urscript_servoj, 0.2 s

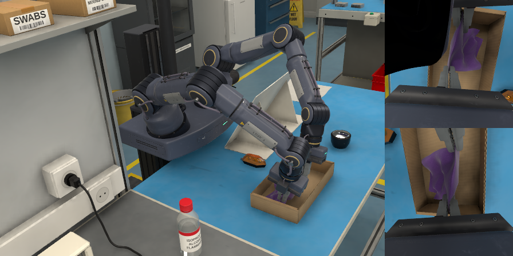R joints 6 66 9 66 -18 65 -80, 545 -148 53, -27 20 -94, 96 4 -26, 4. L joints -10 71 15 67 -26 49 -54, 564 -44 71, -3 -25 -97, -100 -4 4, 3. Torso joints 587. Base. Camera 1027 -1099 880, -59 66 -47, 78 63 -8
servoj([0.1064, 1.1600, 0.1493, 1.1484, -0.3168, 1.1274, -1.3889]) # right
rq_move(245) # right
servoj([-0.1693, 1.2386, 0.2593, 1.1630, -0.4501, 0.8547, -0.9464]) # left
rq_move(248) # left
set_torso([0.587])
set_base([0.000, 0.000, 0.0000])

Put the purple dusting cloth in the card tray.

servoj([0.1042, 1.2164, 0.1470, 1.0584, -0.3100, 1.1957, -1.3984]) # right
rq_move(255) # right
servoj([-0.1664, 1.2806, 0.2556, 1.1068, -0.4526, 0.8730, -0.9622]) # left
rq_move(254) # left
